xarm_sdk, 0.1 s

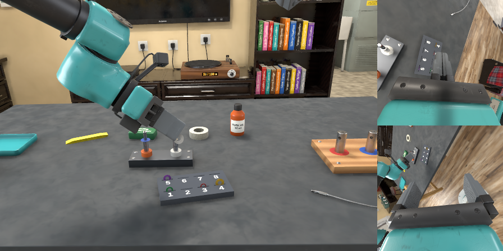R 446 -277 1145, 65 19 -74, -30 -83 -48, 94. L 760 6 933, 32 -72 -61, -73 -60 32, 0. Camera 295 -247 1155, 83 40 -38, 42 -91 -3
right.set_servo_cartesian([445.6, -276.5, 1144.6, -147.1, -28.9, -37.0])
right.set_gripper_position(850)
left.set_servo_cartesian([759.9, 6.5, 932.9, 152.2, -46.1, -29.8])
left.set_gripper_position(0)

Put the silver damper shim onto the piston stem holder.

right.set_servo_cartesian([445.7, -276.4, 1144.6, -147.2, -28.9, -37.0])
left.set_servo_cartesian([770.6, 25.3, 948.2, 140.0, -43.5, -18.6])
